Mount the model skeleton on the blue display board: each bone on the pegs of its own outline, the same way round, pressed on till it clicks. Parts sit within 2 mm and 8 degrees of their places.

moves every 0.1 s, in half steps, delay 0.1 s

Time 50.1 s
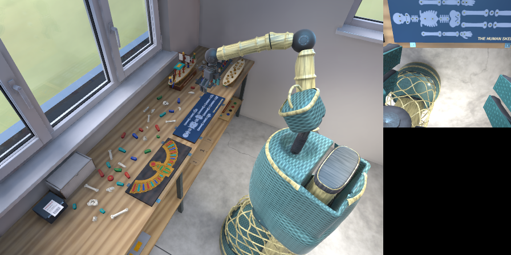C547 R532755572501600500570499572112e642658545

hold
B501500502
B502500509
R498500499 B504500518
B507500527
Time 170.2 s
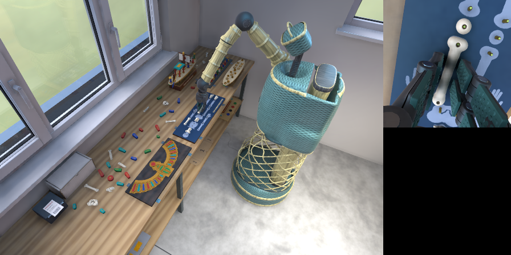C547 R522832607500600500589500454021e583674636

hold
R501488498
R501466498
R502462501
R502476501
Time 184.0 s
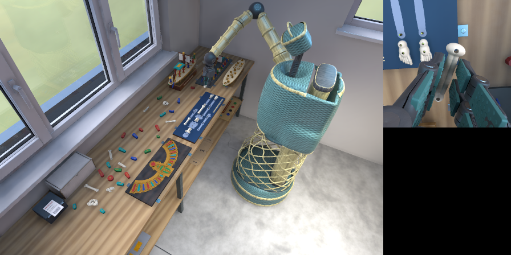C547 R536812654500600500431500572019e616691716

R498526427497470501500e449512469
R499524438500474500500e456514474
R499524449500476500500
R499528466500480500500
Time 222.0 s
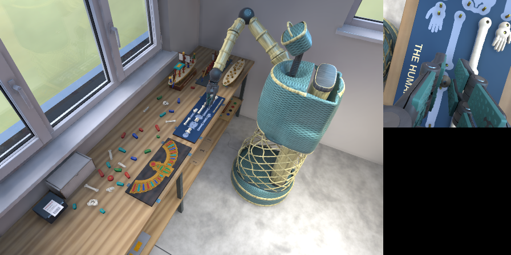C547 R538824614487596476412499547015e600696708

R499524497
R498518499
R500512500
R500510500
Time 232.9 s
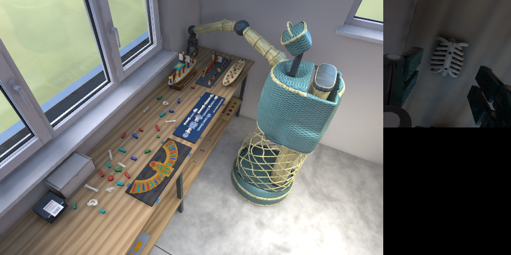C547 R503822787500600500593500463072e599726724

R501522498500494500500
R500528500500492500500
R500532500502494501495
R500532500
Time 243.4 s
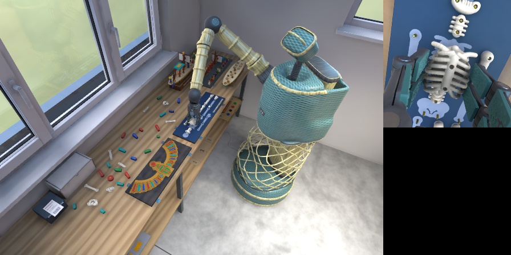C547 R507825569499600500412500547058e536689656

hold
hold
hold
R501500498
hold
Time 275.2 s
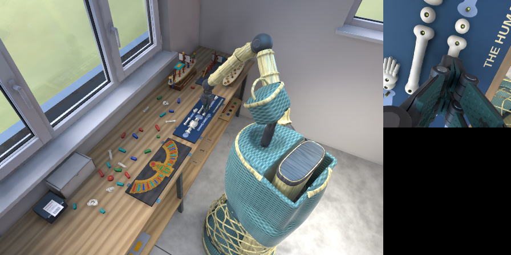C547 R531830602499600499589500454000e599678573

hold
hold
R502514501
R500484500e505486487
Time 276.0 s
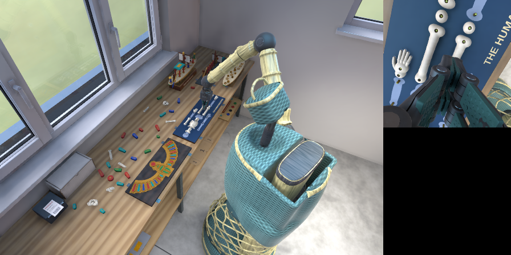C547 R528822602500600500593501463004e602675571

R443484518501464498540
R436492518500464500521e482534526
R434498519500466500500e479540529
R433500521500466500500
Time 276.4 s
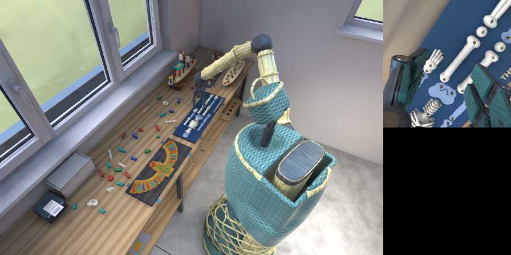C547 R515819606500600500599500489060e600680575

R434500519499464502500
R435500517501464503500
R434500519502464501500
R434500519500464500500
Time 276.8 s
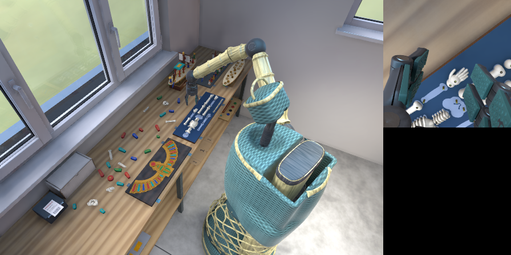C547 R501819611500600500599500516060e594688580

R434500519500466500500e468544518
R434500519501466503500
R434500519501464503500
R434500519502464501500
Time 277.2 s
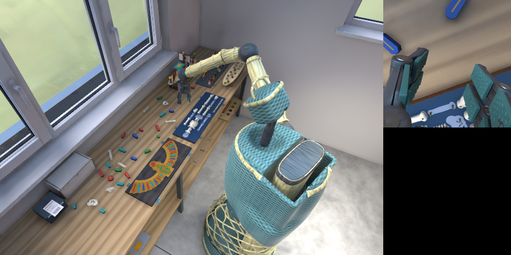C547 R487819615500600500591500542060e586697583

R434500519502464501500
R434500519500464500500
R436500520500466500500e458550504
R434502519501466503500
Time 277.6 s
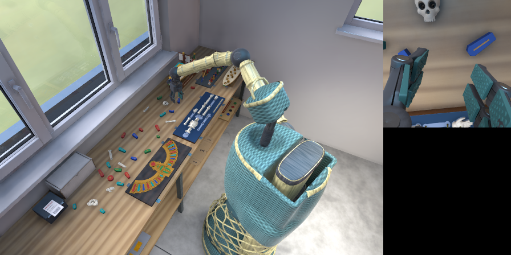C547 R472819620501600500576500565060e575707584

R436502520501464503500
R435500517502464501500
R440502515502468501500
R448504514501472503500
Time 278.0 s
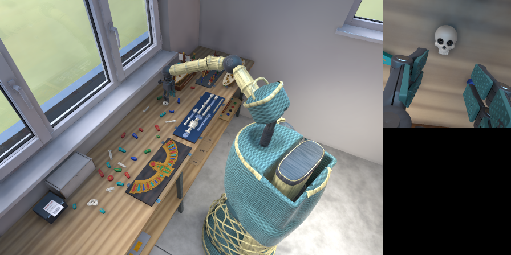C547 R458819624501600500556500583060e565718584

R464506513501482503500
R476506506500490500500
R487502502
hold
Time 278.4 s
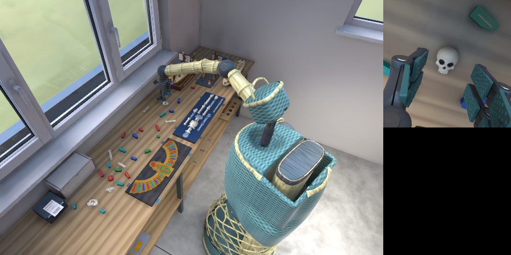C547 R451820626500600499546500589060e557725582

hold
hold
R500510500502502501500
R500520500502504501492
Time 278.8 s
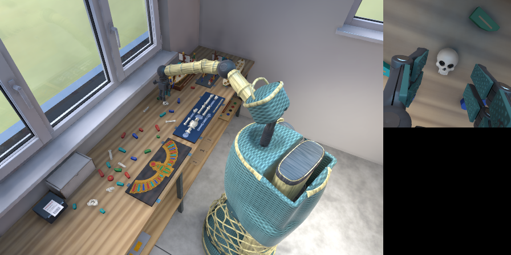C547 R451820626500600500546500589060e556726582

R500528500500504500500
R500530500500504500489e500520506
R500536500
R502538501
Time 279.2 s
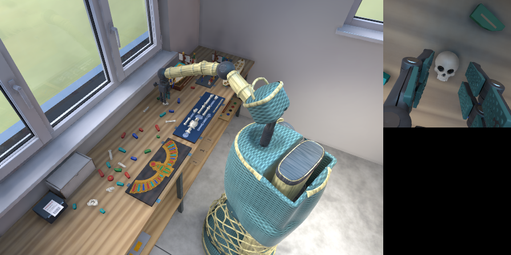C547 R451827626500600500548500588046e556728582

R501536498
R498530499
R500526500
R500522500
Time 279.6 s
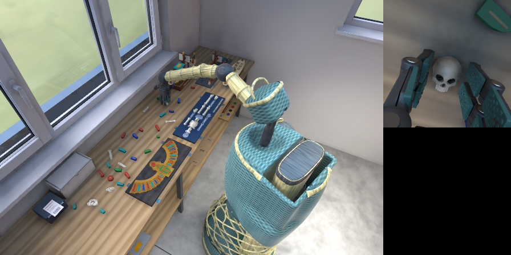C547 R451834626500600500548500588046e554732583

R500514500
R501508498
hold
R500506500500500500490
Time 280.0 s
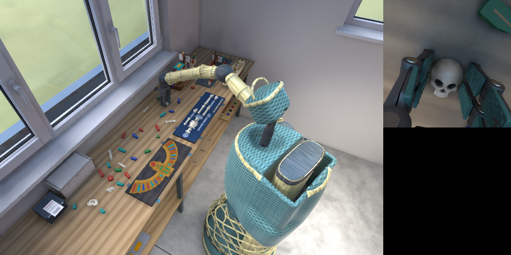C547 R451837626500600501548500588046e554734583

R500506500500500500490
R500506500500500500490
R500506500500500500496
R500500500
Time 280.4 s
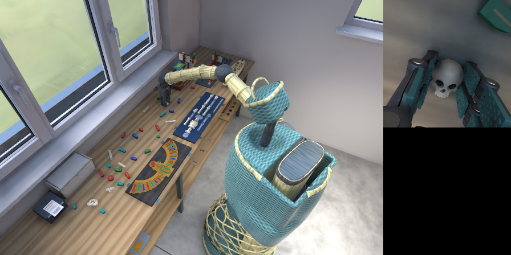C547 R451836626500600500548500588036e554734583

R500486500500500500496
R500464500
R501440498e515470499
R501446498
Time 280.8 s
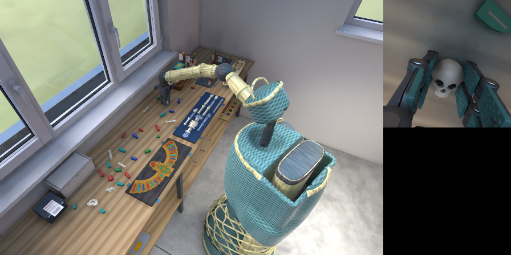C547 R451832626500600500548500588036e554732582

R500474500
hold
hold
hold
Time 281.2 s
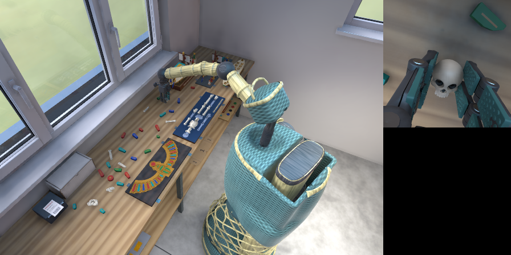C547 R451827626500600500548500588036e556729582

R507486487499492502500
R514474473499484502500
R522464457500474500500
R526464445500466500500
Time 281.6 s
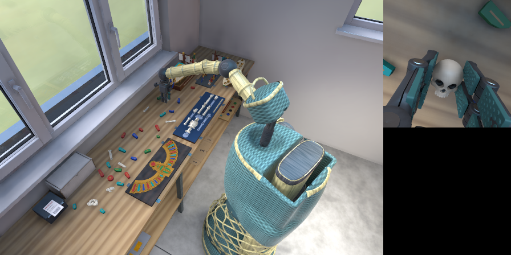C547 R453823623499600500541500591036e558725583

R531476437500464500500
R535488432500464500500e543462509
R536496428498464499500e541472510
R536498428499464497500e536474506
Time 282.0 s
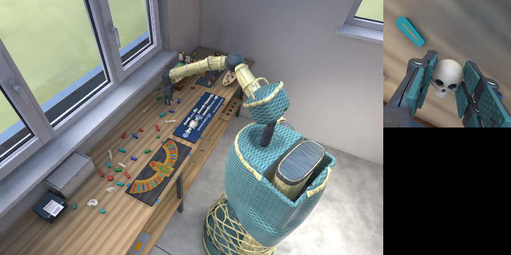C547 R460819609499600501515499599036e567715584

R534500427499464497500e532476505
R534498427500464500500
R536500430500464500500
R536500428498464499500
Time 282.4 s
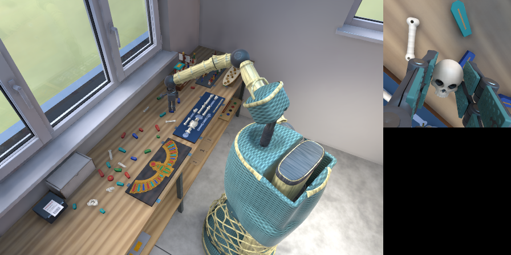C547 R467819593499600501487499599036e575708585

R536500428498464499500e528486506
R534498429498464499500e526488505
R536498430498464499500e521488501
R536500428501464498500e519488500
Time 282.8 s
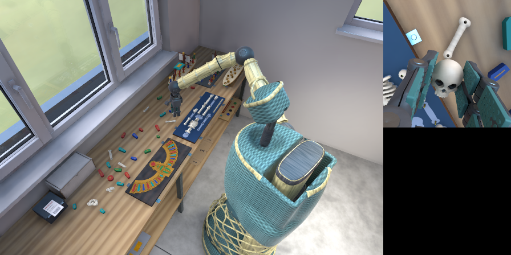C547 R475819577499600500461500592036e581704585

R536498428501464498500
R534498427498464499500
R534500427498464499500
R536500430500464500500e511492500
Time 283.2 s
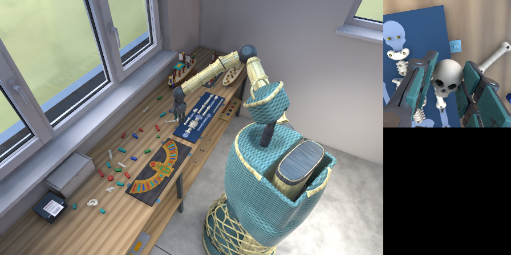C547 R483818562499600500437500578036e585701585

R534498434500466500500e510496501
R530500439498470499500e506496500
R526502445498472499500e503496499
R522506455500474500500
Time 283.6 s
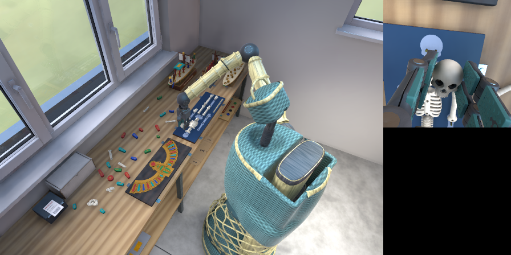C547 R490819548499600500420499560036e587698584

R516514467500478500500
R509520480498482499500
R503520491499490497500
R501516496
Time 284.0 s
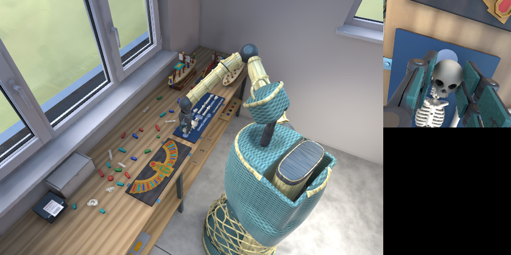C547 R493822541500600499412500547036e586699584

R501508498
hold
hold
R500508500500498500500e499508504
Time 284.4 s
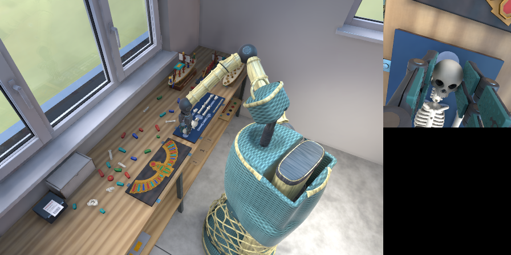C547 R493823541500600499412500547036e584700584

R500518500502496501500e494512504
R500520500e494512504
R500518500
R500518500
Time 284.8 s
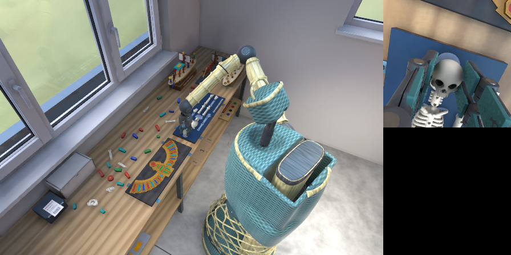C547 R493827541500600500411500545036e583702585

R500518500
R500514500
R501510498
R501506498
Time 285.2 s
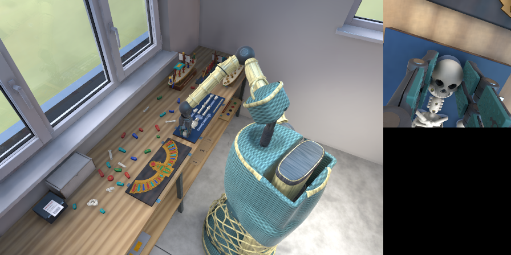C547 R493830541500600500411500545036e582703585

R500508500
R500508500
R500506500
hold
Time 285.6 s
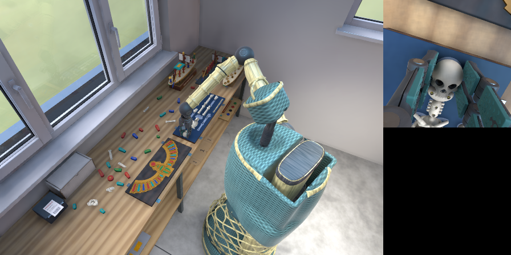C547 R493832541500600500411500545036e581704585

hold
R500500500500500500510
R500500500500500500506
hold
hold
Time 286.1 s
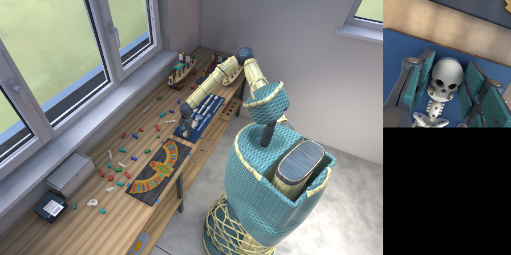C547 R493832541500600500411500545042e581704585

R498490499
R500474500
R501462498
R501458498e521484501
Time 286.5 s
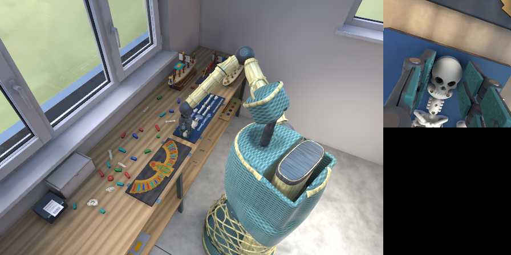C547 R493830541500600500411500545042e582703585

R499466497
R496482492
R495494490
hold
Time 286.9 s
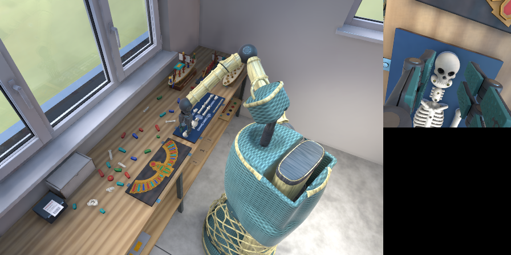C547 R493823541500600500411500545042e584700584

hold
R500500500500500500460
R500500500500500500460
R500500500500500500462
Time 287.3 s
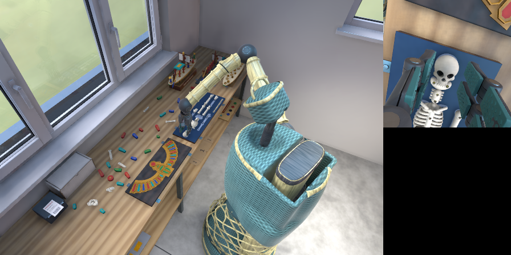C547 R492823540500600500411500545038e584700584

hold
R500502500
R501512498
R501524498
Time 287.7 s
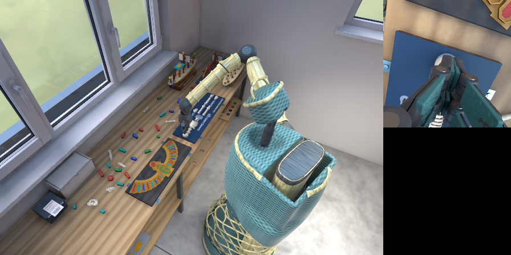C547 R492823540500600500411500545000e584700584

R500532500
R497534501
R500538500e488524509
R500544500e487528508
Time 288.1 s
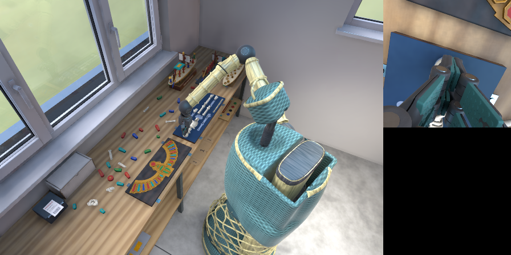C547 R492827540499600500411499545000e582701584

R499546502
hold
hold
R499514502
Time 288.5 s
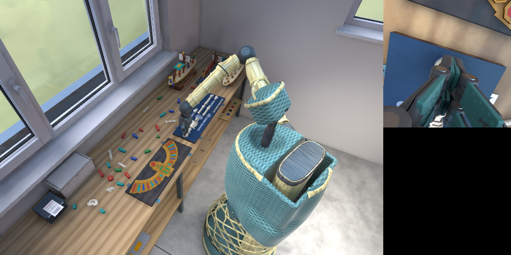C547 R492827540499600502411498545000e581701584

R500484500
R500468500
R501462498499500502540e518488502
R500470500500500500540
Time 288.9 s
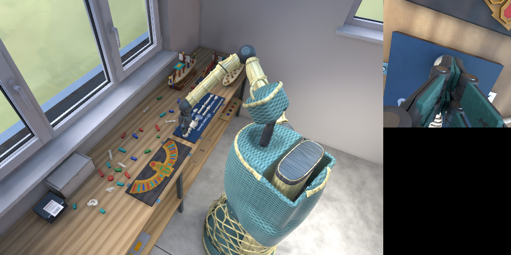C547 R492824540500600500411500545000e583700583

R499480502500500500540
R498488499500500500540
R501496498500500500521
hold
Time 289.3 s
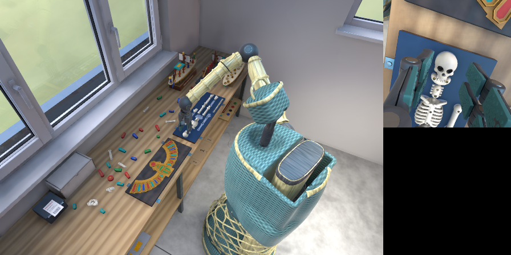C547 R492819540499600500411499545054e586698583

R500502500
hold
hold
hold
B500500501
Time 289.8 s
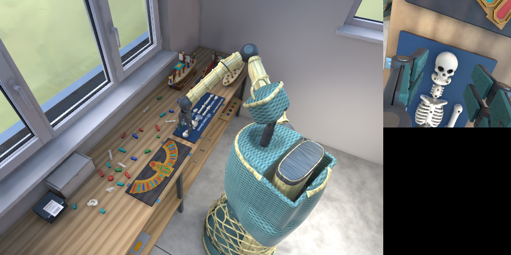C547 R492819540499600500411499545060e586698583

B500500507
B500500517
B500500530
R497500497 B500500543
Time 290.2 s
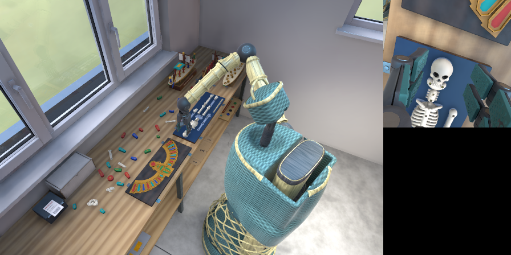C547 R489819537499600500409499542060e582698583

B500500553
B500500561
B500500568
R499500497 B500500573
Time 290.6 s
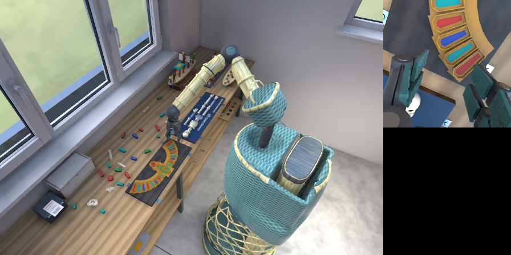C547 R472819517499600500404499526060e558698579

B500500576
B500500577
B500500575
R500500500 B500500570
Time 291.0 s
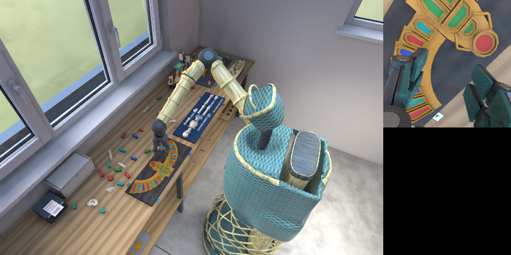C547 R455819486500600500400500504060e525698566

B500500564
B500500556
B500500546
R501500503 B500500534
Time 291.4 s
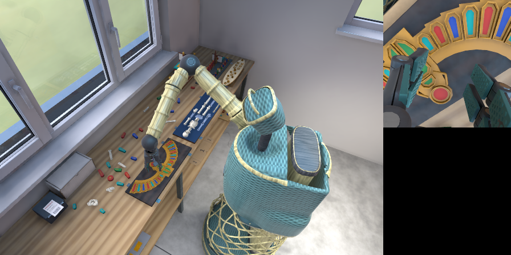C547 R446819458500600500401500485060e499698550

B500500522
B500500510
R501498503
hold
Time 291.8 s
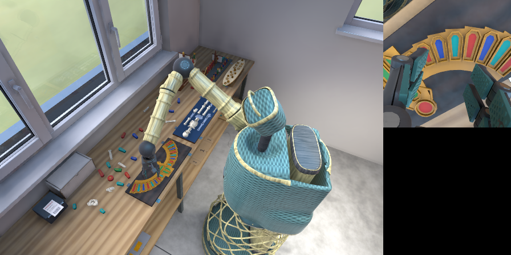C547 R445819450500600500402500480060e491698542

hold
hold
R482500496500512500500
R465500492500524500500
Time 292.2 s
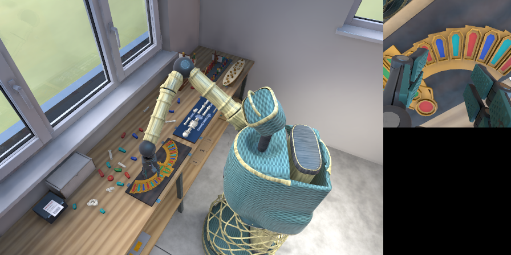C547 R445819451500600500402499481060e491698543

R452500487501530498500
R444500484501534498500e480506467
R442500484500536500500e480506467
R443500486501538503500e480504465
